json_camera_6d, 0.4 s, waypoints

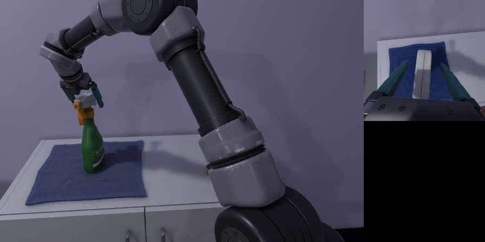R -319 -61 1008, 5 54 84, 99 6 -9, 80. Camera 639, 1 -90 -43
{"arm": {"position": [-0.319, -0.061, 1.008], "rotation": [0.101, -0.842, 0.531, 0.994, 0.061, -0.092], "gripper": 0.080}}

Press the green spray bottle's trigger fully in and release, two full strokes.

{"arm": {"position": [-0.320, -0.079, 0.998], "rotation": [0.057, -0.858, 0.510, 0.998, 0.053, -0.022], "gripper": 0.080}}
